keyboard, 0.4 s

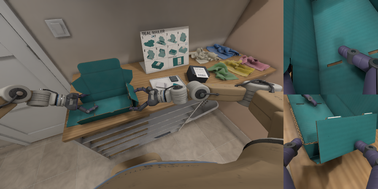R -42 412 324, -87 44 25, 17 -21 96, 92, tips 0 -58 146, 0 51 147. L -269 461 330, 76 58 31, 13 33 -94, 52, tips 0 21 142, 0 -48 146. Base. Camera 481, 0 76 65, 100 0 0

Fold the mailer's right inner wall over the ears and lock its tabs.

R> a12 r3 s5 i5 q13 l3 x18 thumb 0 6 0 index 0 -6 0 L> z15
